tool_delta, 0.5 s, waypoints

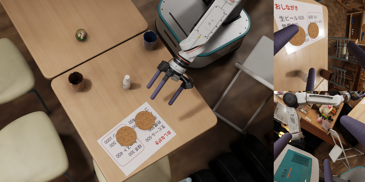R 98 1269 1295, 60 7 -80, -80 14 -59, 116. L 164 1529 631, -52 58 -63, -37 -81 -45, 116. Camera 2398, 5 92 39, 100 -5 0

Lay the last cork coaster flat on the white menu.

done
